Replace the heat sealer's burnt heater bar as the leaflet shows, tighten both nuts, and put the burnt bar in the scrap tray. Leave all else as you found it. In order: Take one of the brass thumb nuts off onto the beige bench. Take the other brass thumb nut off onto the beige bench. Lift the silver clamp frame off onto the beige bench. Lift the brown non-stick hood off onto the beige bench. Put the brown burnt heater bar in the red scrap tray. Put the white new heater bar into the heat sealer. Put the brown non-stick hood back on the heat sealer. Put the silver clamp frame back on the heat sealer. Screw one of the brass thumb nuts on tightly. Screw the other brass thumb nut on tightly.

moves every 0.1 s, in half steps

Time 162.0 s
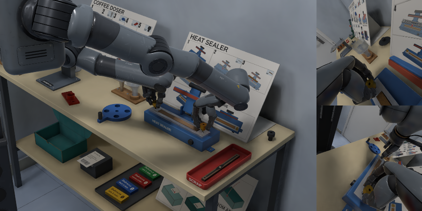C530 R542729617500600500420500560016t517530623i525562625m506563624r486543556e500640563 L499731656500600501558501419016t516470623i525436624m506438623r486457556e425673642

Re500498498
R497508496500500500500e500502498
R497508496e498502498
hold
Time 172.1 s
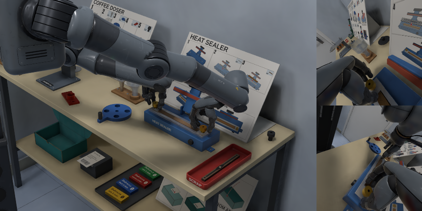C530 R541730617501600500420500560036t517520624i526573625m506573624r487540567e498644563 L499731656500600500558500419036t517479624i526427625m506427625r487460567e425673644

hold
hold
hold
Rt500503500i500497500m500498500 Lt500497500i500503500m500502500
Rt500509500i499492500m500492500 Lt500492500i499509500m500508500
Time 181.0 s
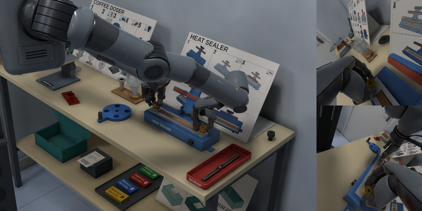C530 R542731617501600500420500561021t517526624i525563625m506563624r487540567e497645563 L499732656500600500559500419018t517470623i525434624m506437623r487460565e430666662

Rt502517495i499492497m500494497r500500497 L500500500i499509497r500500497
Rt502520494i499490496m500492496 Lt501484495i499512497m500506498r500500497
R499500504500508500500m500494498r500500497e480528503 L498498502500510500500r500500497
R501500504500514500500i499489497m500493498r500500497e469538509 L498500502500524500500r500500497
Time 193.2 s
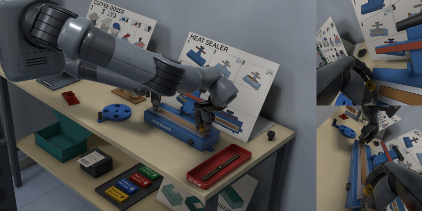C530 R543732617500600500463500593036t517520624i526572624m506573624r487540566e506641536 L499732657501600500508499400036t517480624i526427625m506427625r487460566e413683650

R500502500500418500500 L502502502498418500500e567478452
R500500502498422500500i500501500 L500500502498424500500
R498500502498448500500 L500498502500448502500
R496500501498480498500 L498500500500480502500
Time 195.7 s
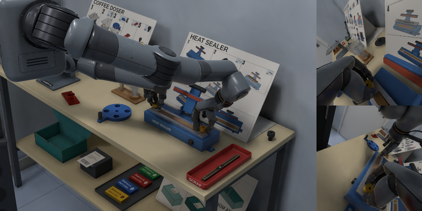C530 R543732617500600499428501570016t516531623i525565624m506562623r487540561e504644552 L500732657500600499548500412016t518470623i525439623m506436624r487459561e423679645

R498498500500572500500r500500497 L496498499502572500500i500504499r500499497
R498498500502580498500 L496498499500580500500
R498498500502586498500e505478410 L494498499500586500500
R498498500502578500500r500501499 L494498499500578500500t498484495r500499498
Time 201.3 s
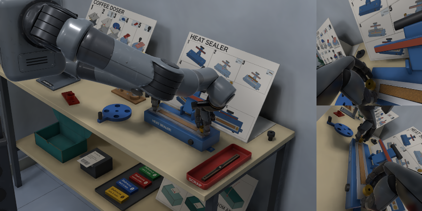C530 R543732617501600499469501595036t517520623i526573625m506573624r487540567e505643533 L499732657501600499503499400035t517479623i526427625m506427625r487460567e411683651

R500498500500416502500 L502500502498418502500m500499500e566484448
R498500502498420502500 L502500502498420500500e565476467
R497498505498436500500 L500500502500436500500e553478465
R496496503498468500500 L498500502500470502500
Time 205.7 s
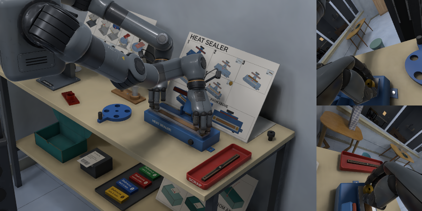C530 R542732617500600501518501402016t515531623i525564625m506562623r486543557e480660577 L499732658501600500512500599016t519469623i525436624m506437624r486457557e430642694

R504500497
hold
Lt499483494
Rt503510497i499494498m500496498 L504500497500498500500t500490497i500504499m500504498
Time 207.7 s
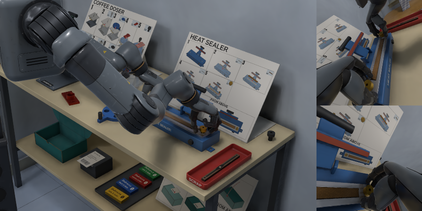C530 R543732617500600499594501535036t517520624i526573625m506573625r487540566e490663525 L499733656499600499400499495036t517479623i526427625m506427625r487459567e395664692

R500498498500394502500 L499500504502390500500
R502498498500408502500m500501500 L499502504502404500500
R504498501502420502500 L499502504502418502500e528546426
R504498501501428504500 L499502506502426502500
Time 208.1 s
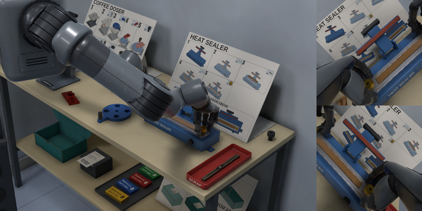C530 R542732617500600499547500588036t517520624i526573625m506573625r487540566e500648520 L499733656500600498428499431036t517479623i526427625m506427625r487459567e396678674

R506496499500440502500 L499500504502436502500
R506496497500450500500i500498499e531442537 L498500502502446502500
R502498498498454502500i500496499e511484529 L498500500502450502500
R496498501498452502500i499494499 L496500501500450502500
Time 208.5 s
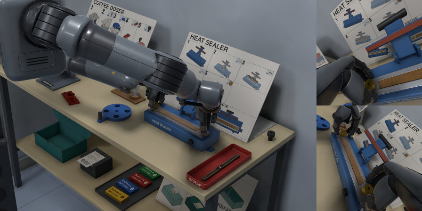C530 R543732617501600499512501599038t517520624i526575625m506573625r487540566e507636527 L499733656501600499459500409036t517479623i526427625m506427625r487459567e403682662

R496496503500442500500i500498500e490538524 L498500500500444502500e541506455
R499498504500428500500e483554541 L502500502500428502500
R500500500498418502500i500501500 L503500504500418502500
R500500500498418502500 L502500502498418502500
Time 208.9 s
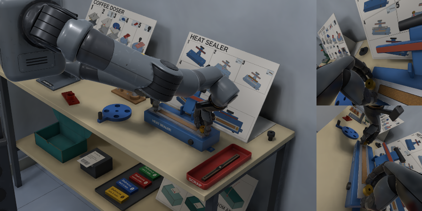C530 R542732617501600500466500594036t517520624i526572625m506573625r487540566e505644536 L499732656501600499506499400036t517479623i526427625m506427625r487459567e414683650

R500498502498420502500 L500500502498420500500e564480459
R498498502498428500500 L500500502500430500500e556478460
R496496503498456500500 L498500502500458502500
L498500498
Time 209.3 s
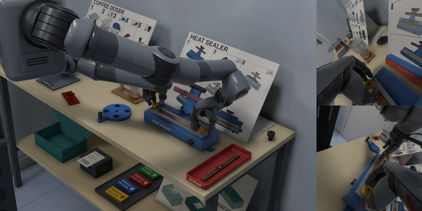C530 R542732618500600501421499561036t517520624i526573625m506573625r487540566e503645556 L499733657500600499558499419036t517479623i526427625m506427625r487459567e425679641

hold
hold
hold
Rm500499500 Li500502500m500501500
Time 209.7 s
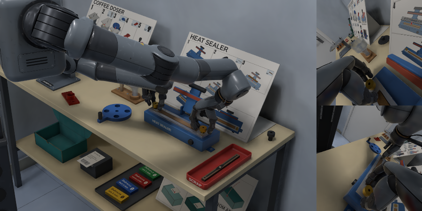C530 R542731617500600500420500560036t517520624i526573625m506573625r487540566e502644557 L499732656500600500559500419036t517479623i526427625m506427625r487459567e425679641

Rt500506500i499494500m500493500 Lt500495501i499507500m500506500
Rt500512500i499489500m500488500 Lt500489501i499512500m500512500
Rt500503500i500497500m500497500 Lt500489500i499507500m500507500
Rt500506499i500498500m500498499 Lt500495500i500505500m500506500
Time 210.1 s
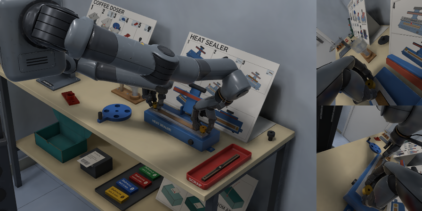C530 R542731617500600499420500560022t517527624i525565625m506565625r487540566e503644557 L499732656500600500559500419020t516472624i525435625m506436625r487459567e425679641

Rt501512496i500497498m500497497r500500497 Lt501495498i500505498m500502499
Rt502519494i499492497m500492496 Lt501488496i499509497m500506497r500500498
Rt502518494r500500497 Lt502480493i499512496m500509496r500500497
Rt502518494i499492498m500493498r500500497 Lt502479493i499512496
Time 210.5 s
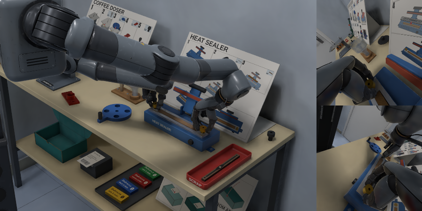C530 R542732617500600499420500560017t516530622i525564623m506563623r487540563e502644557 L499733656500600500559500419017t516471623i525437625m506437624r487459565e425679641

R496498503500520500500t503517495r500500497 L500498500500520498500r500500497e483508519
R498500502500552500500r500500497 L498498498500554498500t503486496i499509497m500506498r500500497e459516545
R496500501502574500500m500495498r500500497 L498498498502574500500t503484495i499510497m500507497
R498500498502584498500t502518494 L498498498502584500500t503482495i499512497m500508497r500500497
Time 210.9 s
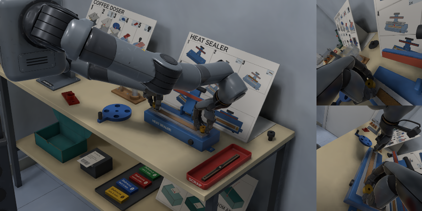C530 R543732617500600499445501583017t517530623i525564624m506562623r487540559e504645542 L499733656500600500529500404017t517470623i525436625m506438624r487459561e418681648

R500502500500588498500e504484404 L498498498500588500500t502480494i499513496
R500502500502582500500r500501499 L498498498500582500500r500499497
R500502500502572500500 L498500498500570500500i499514495m500509496
R500502500502564500500e489504457 L498500498500564498500r500499498
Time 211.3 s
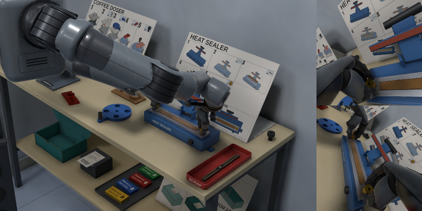C530 R543732617499600499502501600017t516530623i525564624m506562623r487541558e505641526 L499733657500600500469500405016t517469623i525436625m506438624r487458558e405682662

R500502500502562498500r500501499 L498500498500562498500
R498502502502566498500 L499498496500566500500
R499502504502568498500 L499500496498568500500
R501502504500576498500 L499500496498574500500
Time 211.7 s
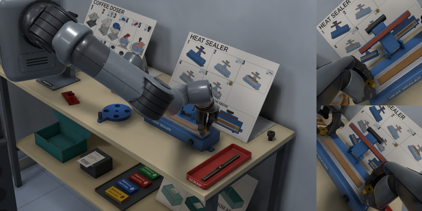C530 R542732617499600499543501591017t516530623i525564624m506562623r487542557e498651519 L499733657500600501432500427016t517469623i525435625m506437624r487458557e397678675

R503502504500590498500 L499500496498588500500e473446580
R502502502499600496500 L499500496498600498500
R504502501499604496500 L499500496498602498500
R504502501499600496500 L499500494498598500500
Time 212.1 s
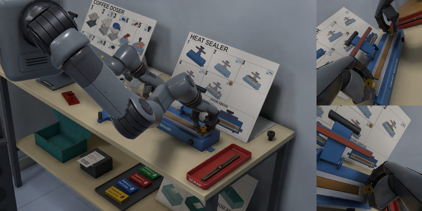C530 R542732617499600500594501534017t515529623i525563624m506562623r487542557e486668525 L499733657500600501400500496016t515469623i525436625m506437624r487458557e394664692

R504502501499592496500 L499502494498590500500
R504502501498586498500t505519494r500501499e479522583 L499502494496584501500
R504502499498574498500 L499502496496570501500
R504502499498562498500 L500502498498558502500
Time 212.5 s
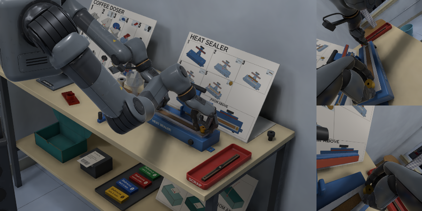C530 R542732617499600501597501478017t515529623i525563624m506562623r486542556e481673541 L499733658501600500414500551016t514470623i525437625m506437624r487458557e407643704

R504500499498556498500 L500502498500554502500t506481494r500499499e568436505
R504502499498556500500e499488565 L500502500500554502500
R504502499498564500500 L502502500500562502500e532514483
R504500499498572500500 L502502498500572502500
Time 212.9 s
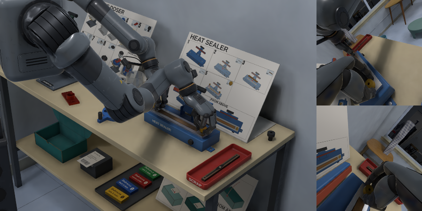C530 R542732617500600501575501433017t515529623i525563624m506562623r486543556e480672555 L500733658501600501448500585016t517470623i525436625m506438624r486457556e418637703

R504500501496580499500 L500500498500580502500
R504500501496590501500e502440609 L502502500500590502500
R502500500498582500500t506519494 L502500498500584502500
R502500498498546500500e509452555 L500500498500546502500
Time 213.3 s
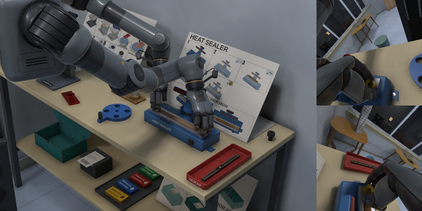C530 R542732617500600501522501402017t515530622i525564624m506563623r486543556e480662576 L500733657501600499508500600016t517471624i525437625m506439624r486457556e429642695

L500500498500514502500t502480493i499513496m500507497
R501498496498502500500t506517495m500493498
L500500500
hold
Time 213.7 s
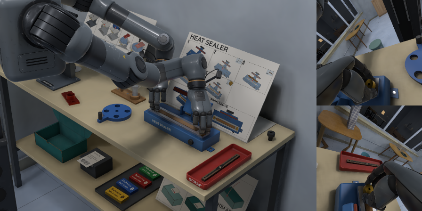C530 R542732617500600500516500401017t517530623i525565624m506563623r486543556e481659578 L500733657500600499514501599016t517471623i525437625m506439624r486457556e430643693

Rt502510497i500495499m500497499 Lt502487497i499507498m500504499
R504500497500496500500t500502500i500499500m500499500 L500500500500496500500t500498500i500501500m500501500
R504500497500488500500t500499500i500501500m500501500 L500500500500488500500t500501500i500499500m500499500
R504500497498478500500t500499500i500501500m500502500e511516468 L500500500500476500500t500501500i500499500
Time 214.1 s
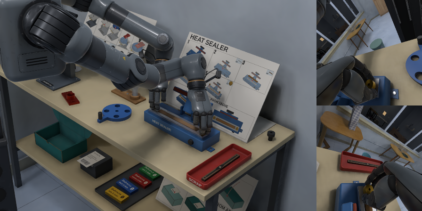C530 R542732617500600501519501402019t517529623i525566624m506564624r486543556e481661576 L500732657500600499510501599019t516473624i525436625m506438624r486457556e429642694

R504502497498458500500t500499500i500502500m500502500 L500502500500456500500t500501500i500498500m500498500
R504502497498424500500t500498500i500503500m500502500 L500502502502424502500t501501500i500497500m500497500
R499502496498406502500t500493500i501506500m500506500r500499503 L498500502500408502500t501506500i501492500m500491500r500501503e442472540
R495502497498416502500t501492500m500507500r500498506 L498500500500416500500i501491500m500489500r500502506
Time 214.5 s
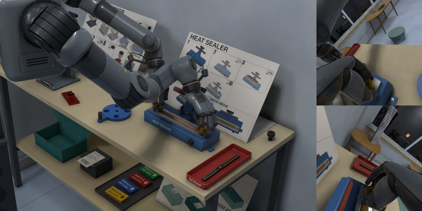C530 R543732617500600500564500423026t516526623i526569624m506567624r486543557e483668559 L499733658499600500463499593026t517476624i525433625m506434624r486457557e420640701

R497502496498432500500t500495500r500498508 L500500500500430498500m500489500r500502507
R500504498500440500500r500499506 L502500498498438498500t500501500m500492501r500501506e460502513
R502502500500442502500m500500501r500500504 L502500498498440498500i500499500m500495501r500501504
R500502500500440502500m500500501r500500503 L501498496498440498500i500501500r500500503
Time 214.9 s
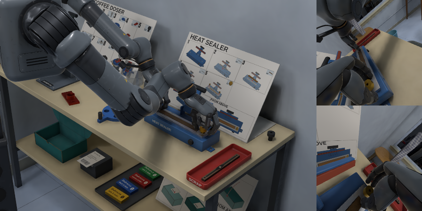C530 R543732617500600500592500462036t517521623i526573624m506573624r487541565e485670544 L499733657499600500424499564038t517480624i526427625m506424624r487460565e411640704

R500502498500438500500t500500501 L504498499500438498500r500500502
R502502498500436500500 L507498503500434498500m500500501
R504502499500420502500 L504500499500418500500m500503500
R502500500500402502500e532454426 L504500501500398500500m500504500
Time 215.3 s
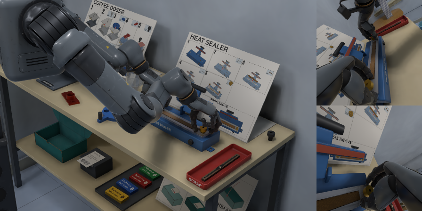C530 R543732617500600500600500504036t517521624i526573624m506573625r487540567e488666530 L499733657499600499404499527038t517480624i526427625m506423625r487460567e397657697

R499500496500392502500 L502498502502388498500e473602409
R501500496500394502500 L503498504502390498500i500499500m500502500
R504498499500404502500 L505498503502402498500
R504498501502420502500 L505500503502416500500e530544426
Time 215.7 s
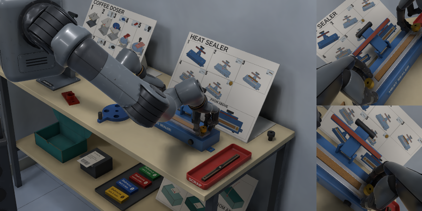C530 R542732617500600499560501580036t517521624i526573624m506573625r487541567e498652519 L499733656500600499418499443036t517480624i526427625m506427625r487460567e394676678

R502498502500428502500 L502500502502426500500
R504498499500438502500 L502498502502436500500
R505496495500450502500i500498500e535436539 L502498502502444500500
R503498495498454502500i500496500e515476530 L502496500502448500500
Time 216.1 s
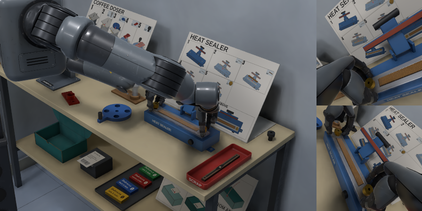C530 R543732617500600500518500598038t517521624i526576625m506573625r487541567e507636525 L499733657500600499454499411036t517480624i526427625m506427625r487460567e401682665

R498498500498452500500 L502496500500452500500
R496498503500444500500i500497500e490538524 L502498500500446500500
R499498504498430502500i500499500e480556540 L502500502500430500500
R498500500498418502500i500501500 L502500502500418500500
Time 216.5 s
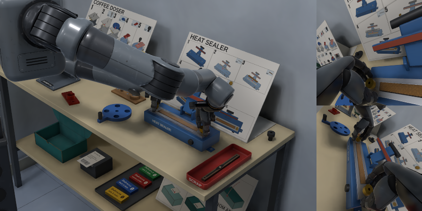C530 R543732617501600499475501597035t517521624i526572625m506573625r487541567e505643531 L499733656500600499496499400036t517480624i526427625m506427625r487460567e410683654

R498500500500416502500 L502500502500418500500e565486442
R500498502498418502500 L502498502500420500500e569478462
R498498502498426500500 L503498504500426500500
R496498503498454500500 L501498504500456502500e539484465
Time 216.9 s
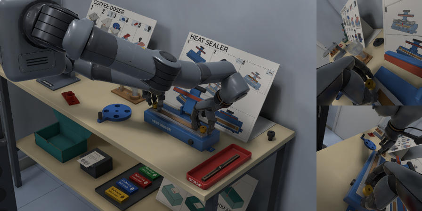C530 R542732617500600501425499566036t517521624i526573625m506573625r487541567e503645553 L499733657501600500553499415036t517480624i526427625m506427625r487460567e423679643

L500498500500484502500
L499498496500498500500
hold
L500500500
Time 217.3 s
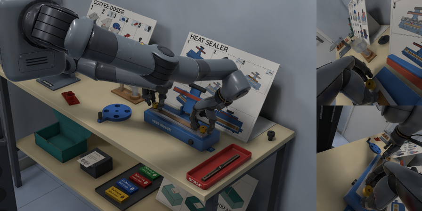C530 R542732617499600500420500560036t517521624i526573625m506573625r487541567e502644558 L499732656500600499559499419036t517480624i526427625m506427625r487460567e425679641

hold
Rt500507500i499494500m500494500 Lt500494500i499506500m500506500
R500498500t500512500i499489500m500488500 Lt500488500i499511500m500511500
Rt500505499i500498500m500498499 Lt500497500i500501500m500501500
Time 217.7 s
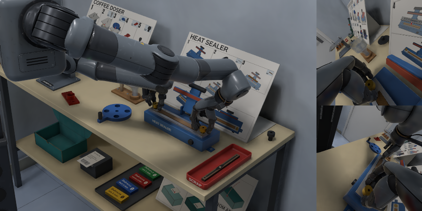C530 R542732617500600500420500560025t517526624i525568625m506567625r487541567e502644558 L499732657500600499559499419026t517474624i525432625m506432625r487460567e425679641

Rt501510497i500497499m500497498r500500498 Lt501490498i500504499m500504499r500500498
Rt502516495i500495498m500496497r500500497 Lt501484495i500506498m500506497r500500497
Rt502520494i499492498m500492498r500500497 Lt502478493i499512497m500512496r500500497
Rr500500497 Lm500509497r500500497
